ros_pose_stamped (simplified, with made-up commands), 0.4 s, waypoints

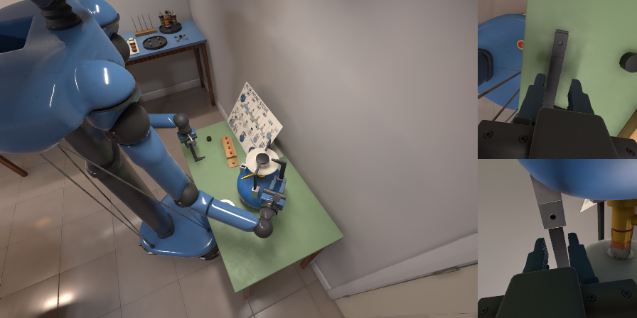R 523 -337 219, 72 69 -3, -69 72 0, 29. L 238 174 65, 4 15 -99, 100 0 4, 33. Base. Camera 196 -726 1046, 21 56 -80, 91 -40 -4
right_pose: {position: {x: 0.5232, y: -0.3370, z: 0.2190}, orientation: {x: -0.268, y: 0.667, z: 0.259, w: 0.645}}
right_gripper: {position: 0.0294}
left_pose: {position: {x: 0.2377, y: 0.1742, z: 0.0647}, orientation: {x: -0.703, y: -0.707, z: -0.064, w: 0.039}}
left_gripper: {position: 0.0334}
base: {forward: 0.0000, left: 0.0000, turn_left: 0.000}

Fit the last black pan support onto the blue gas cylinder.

right_pose: {position: {x: 0.5229, y: -0.3370, z: 0.2191}, orientation: {x: -0.268, y: 0.666, z: 0.259, w: 0.646}}
left_pose: {position: {x: 0.2357, y: 0.1870, z: 0.0160}, orientation: {x: -0.703, y: -0.705, z: -0.068, w: 0.070}}
